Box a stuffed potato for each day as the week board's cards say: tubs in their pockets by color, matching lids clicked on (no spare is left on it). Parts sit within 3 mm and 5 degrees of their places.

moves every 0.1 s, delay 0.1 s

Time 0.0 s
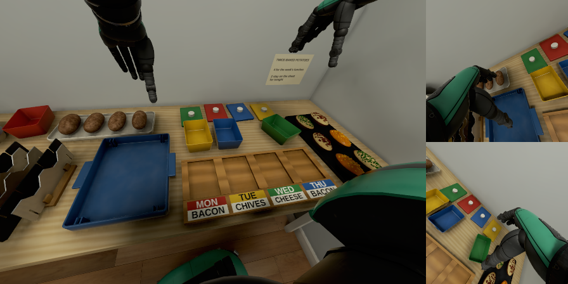C546 R568520350500600500460500592096t515488623i521606624m504606625r487607622l472604602e620530283 L470536329501600500541500409096t515512623i521394624m504394625r487393622l472396602e413510257 E476538

hold
E508500
E530502
E562503
E595505
E623506
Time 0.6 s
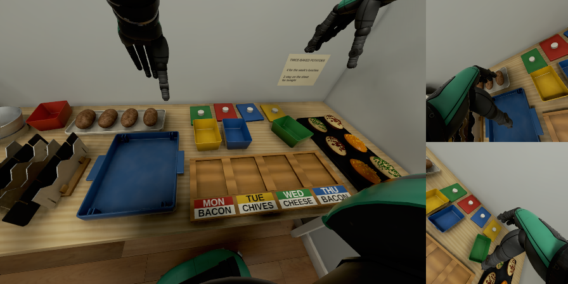C547 R587520339500600500474500597096t515488623i521606624m504606625r487607622l472604602e627529265 L486536333501600500526500404096t515512623i521394624m504394625r487393622l472396602e418510271 E485539

E641508
E649508
E645508
E629507
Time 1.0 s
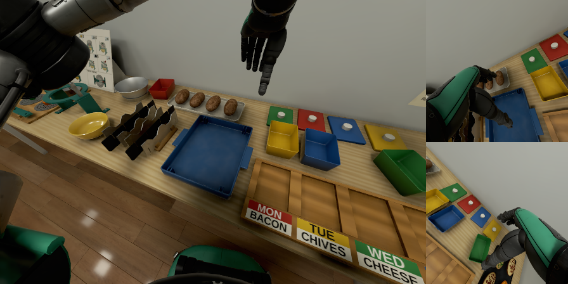C549 R631520285500600500525500597096t515488623i521606624m504606625r487607622l472604602e631529201 L540535329501600500476500403096t515512623i521394624m504394625r487393622l472396602e451510308 E514540

E602505
E567503
hold
hold
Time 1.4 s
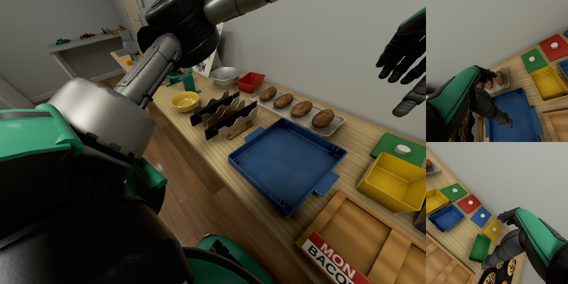C548 R644520221500600500567500574096t515488623i521606624m504606625r487607622l472604602e604530146 L584536302500600499434500425096t515512623i521394624m504394625r487393622l472396602e495510324 E542542

hold
hold
hold
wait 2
L500498500
